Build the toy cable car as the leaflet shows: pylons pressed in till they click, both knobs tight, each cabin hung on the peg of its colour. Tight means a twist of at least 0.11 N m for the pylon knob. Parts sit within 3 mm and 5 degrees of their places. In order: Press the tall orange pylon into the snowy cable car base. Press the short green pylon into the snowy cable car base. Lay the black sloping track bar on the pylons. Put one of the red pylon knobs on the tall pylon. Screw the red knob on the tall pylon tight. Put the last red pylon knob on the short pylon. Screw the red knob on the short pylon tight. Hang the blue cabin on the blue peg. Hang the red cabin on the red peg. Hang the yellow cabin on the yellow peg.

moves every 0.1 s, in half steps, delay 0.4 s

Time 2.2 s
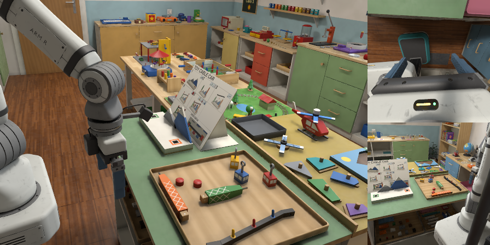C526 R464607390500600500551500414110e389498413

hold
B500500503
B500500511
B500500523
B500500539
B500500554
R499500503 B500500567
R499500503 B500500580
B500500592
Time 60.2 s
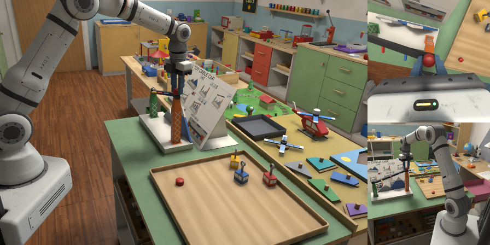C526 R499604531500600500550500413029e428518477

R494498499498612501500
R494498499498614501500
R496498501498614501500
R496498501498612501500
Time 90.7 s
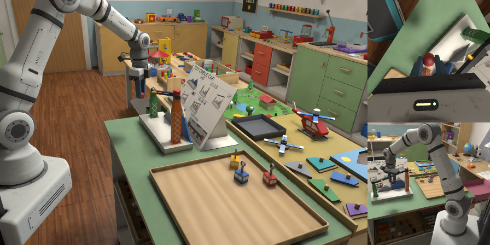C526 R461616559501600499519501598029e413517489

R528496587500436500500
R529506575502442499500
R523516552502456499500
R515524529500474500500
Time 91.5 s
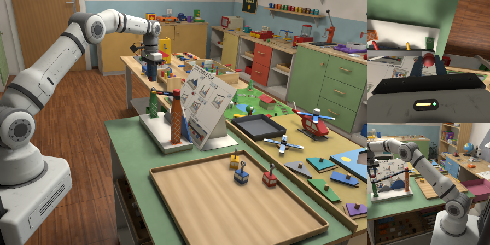C526 R470613594502600500438501578029e422544514

hold
R502500499
R502508499501498502500
R502516499
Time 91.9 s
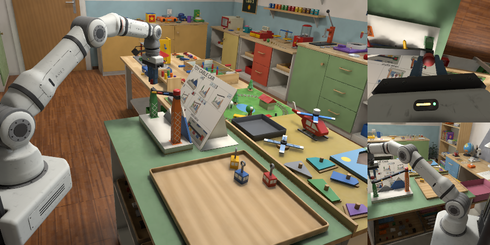C526 R470616595502600500437501578029e423545515

R502516499499500503500
R500512500
R500510500
R500510500
R500510500
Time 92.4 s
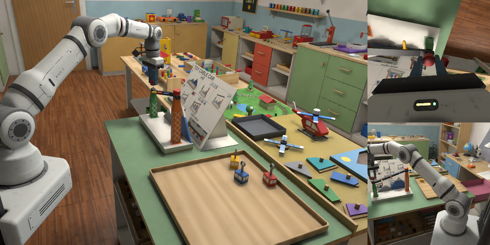C526 R470618595501600500436500577029e423546515

R500510500
hold
hold
R500502500500544500500
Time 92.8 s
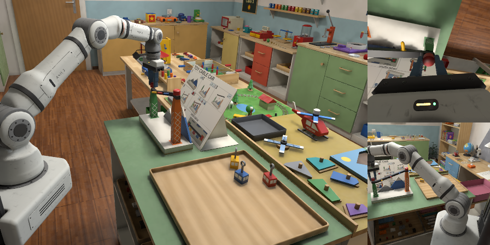C526 R470620595500600500437500577029e424547516

R500502500500590500500
R500502500500610500500
R502502499500612500500
R502502499500612500500
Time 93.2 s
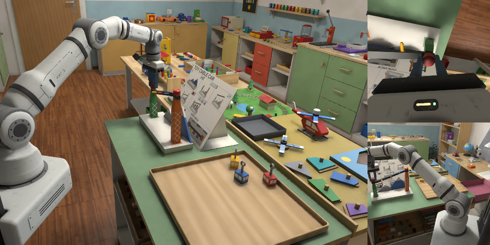C526 R470621595500600500439500579029e424547516

R500502500500612500500
R500502500500610500500
R500502500500610500500
R500502500500612500500
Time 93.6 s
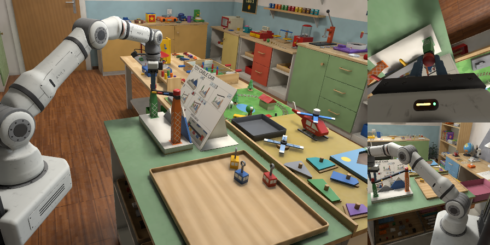C526 R470621595500600500513500599029e424547515

R500502500500612500500
R500502500501612502500
R500502500501610502500
R500502500500610500500
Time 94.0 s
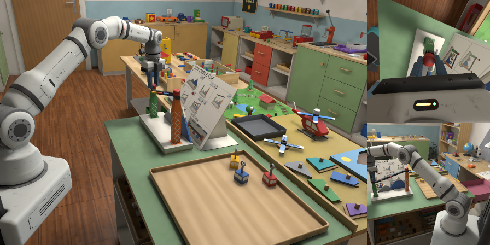C526 R470621595501600500581500559029e424547516

R499502498500612500500
R499502498501612502500
R500502500501610502500
R500502500501610502500
